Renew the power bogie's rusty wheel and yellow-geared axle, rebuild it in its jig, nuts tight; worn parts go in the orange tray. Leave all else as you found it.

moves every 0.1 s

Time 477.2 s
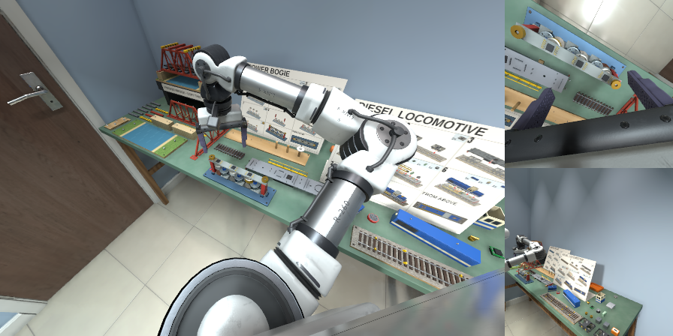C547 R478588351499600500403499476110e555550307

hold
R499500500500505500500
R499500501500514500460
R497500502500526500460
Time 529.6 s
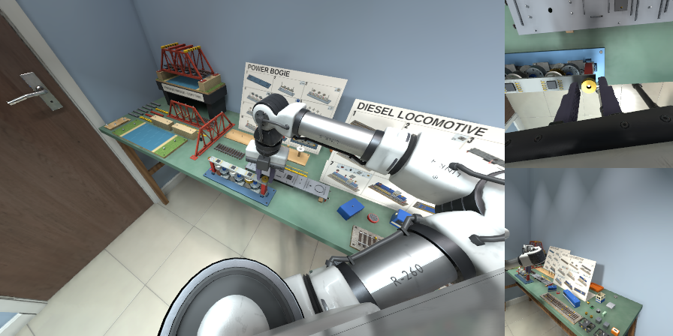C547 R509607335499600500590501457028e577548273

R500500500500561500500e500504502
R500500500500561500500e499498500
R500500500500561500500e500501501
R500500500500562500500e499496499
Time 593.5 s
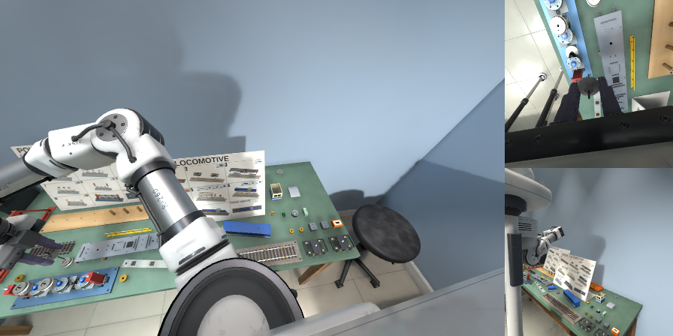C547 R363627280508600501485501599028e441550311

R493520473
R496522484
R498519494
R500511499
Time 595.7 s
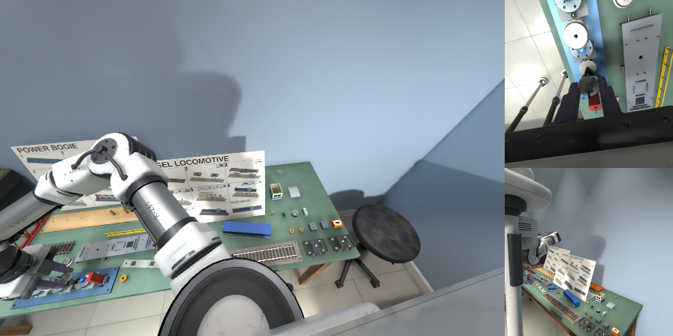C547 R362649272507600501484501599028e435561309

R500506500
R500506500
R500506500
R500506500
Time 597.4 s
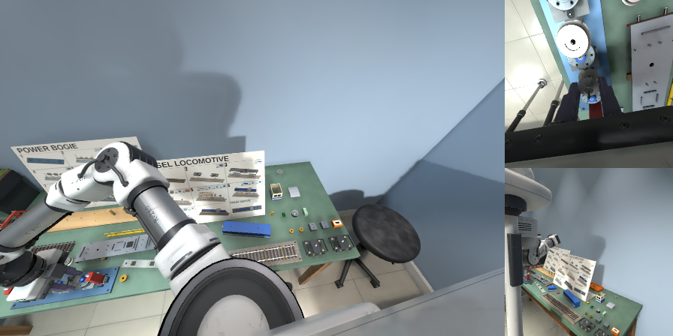C547 R362658272507600501484501599028e433566309

R500502500500501500511
hold
hold
hold
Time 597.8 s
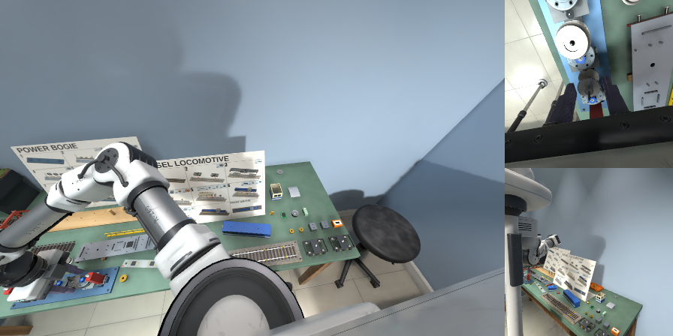C547 R362658271507600501485501599039e433567309

hold
hold
R500494501
R499487501
R497478502500501500497
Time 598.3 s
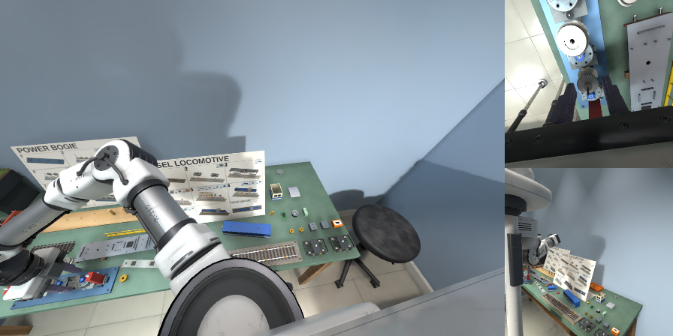C547 R361655272507600501485500599039e434565309

R493472503500503500500
R485471508500508501500
R477474513500513502500
R471483517501516503500
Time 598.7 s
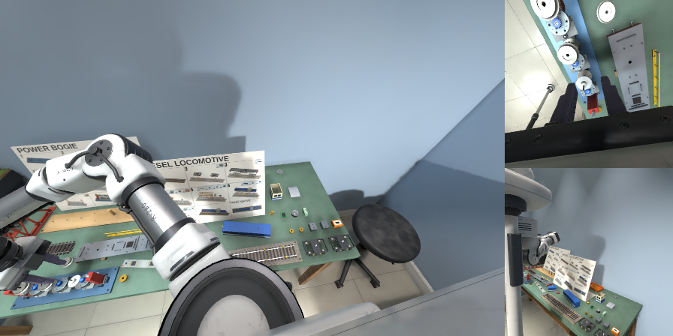C547 R354643276505600500499500600036e433561308

R467492519501518503500
R465502520500519503500
R465510520500519503500
R470522517500516502500
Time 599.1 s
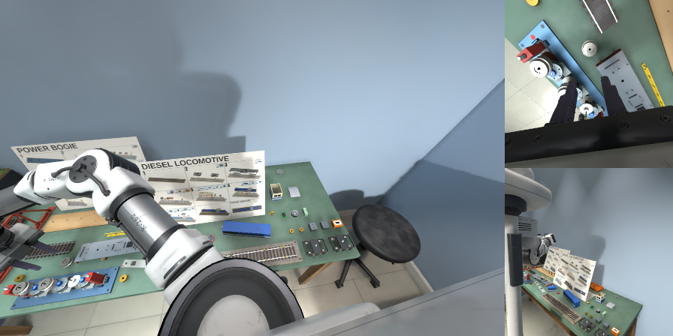C547 R341644283502600499523500597036e427565302

R477532513501512502500
R485537509501508502500
R491537505
R497529502500502501500
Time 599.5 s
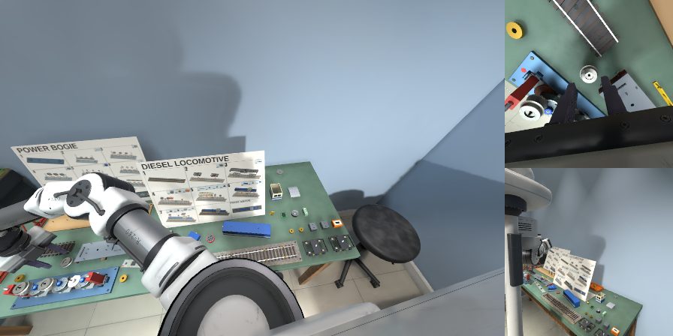C547 R334658287500600499535501594036e422576296

R499520500
R500509501
R500504500
hold
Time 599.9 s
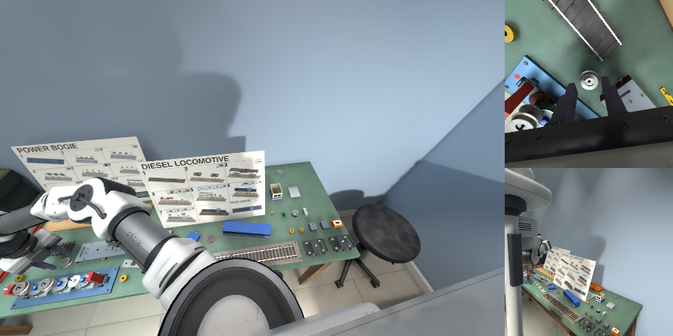C547 R334663287500600499536501593036e421579296

hold
R500505500
R501509500
R501511500
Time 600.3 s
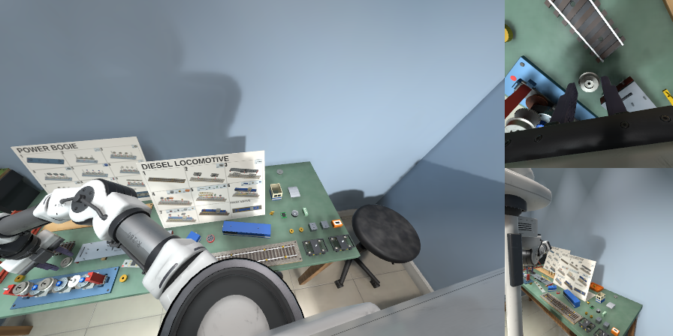C547 R334665287500600499536501593036e421580296

R500509500
R500506500
hold
hold
R500500499500500500464
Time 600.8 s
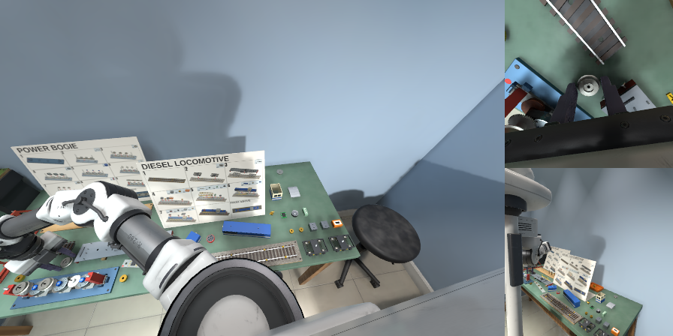C547 R334668287500600499536501593036e421582295

hold
hold
hold
hold
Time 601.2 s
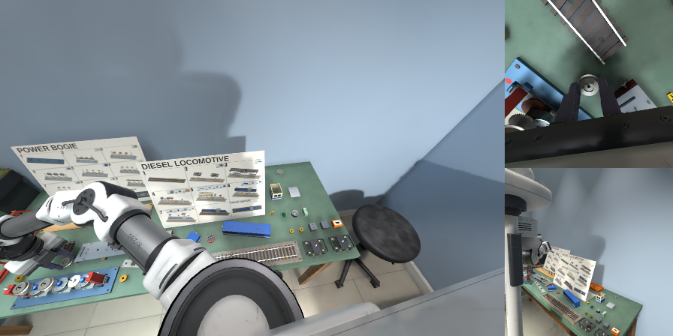C547 R334668287500600499536501593028e421582295

hold
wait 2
R500492500
R500482500
R500469501
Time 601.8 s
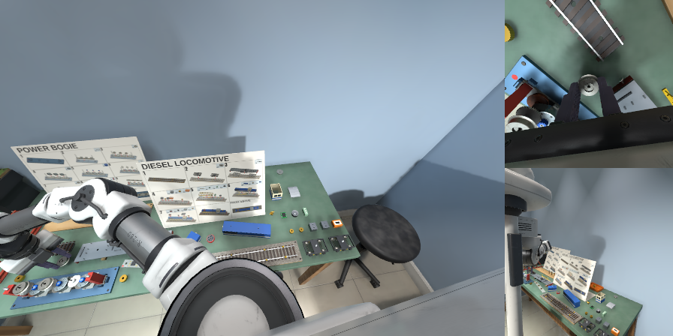C547 R334663287499600499536501593027e421580296

R501459500500499499500
R506452497500497499500
R513451492500493500500
R524460486500487500500e520464518
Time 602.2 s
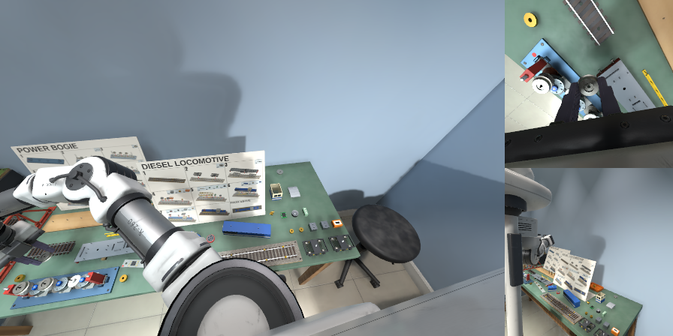C547 R338643285499600500529500596027e425568300

R533473481500482500500
R534487481500482499500
R530496483499483499500
R527502484499485499500
